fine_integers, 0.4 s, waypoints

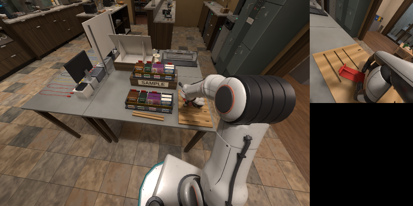R 637 139 15, 10 13 -99, 68 -73 -2, 21, tips 24 37 155, 24 96 156, 9 63 93, -14 59 83, -31 58 75. Base. Camera 11 189 712, 58 26 -77, 41 -91 0
63747,13883,1509,-28403,-11196,-2201,2118,2374,3685,15465,2395,9568,15602,914,6297,9302,-1443,5943,8313,-3052,5794,7529,0,0,0

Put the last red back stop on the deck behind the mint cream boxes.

63806,13910,4049,-28685,-11304,-1618,622,2474,4181,15358,2422,9225,15498,916,6399,8930,-1439,6062,7975,-3052,5894,7329,1,1,-1
